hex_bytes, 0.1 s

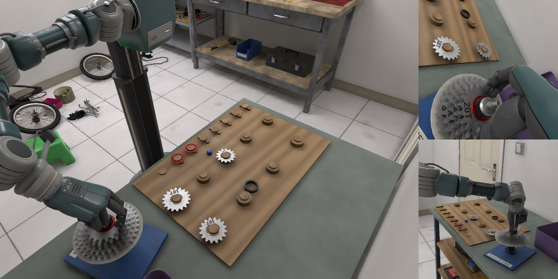R -251 521 324, 0 100 -3, 100 0 2, 49, tips 15 14 124, 24 79 125, 6 79 125, -10 40 64, -22 40 59. Base. Camera 653, -2 67 74, 100 4 0

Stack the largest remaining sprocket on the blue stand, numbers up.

80280577B8008008005AA8017B9800800845800800846800800800800800800800800800800
